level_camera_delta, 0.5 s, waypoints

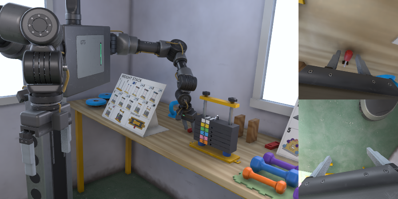R -219 294 578, 0 100 0, 34 0 94, 110. L 242 525 1426, 28 93 26, -67 -1 75, 47. Base. Camera 1308, 1 25 97, 100 -3 0

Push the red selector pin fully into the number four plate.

R500500500 L501508501500500500454 B500500500
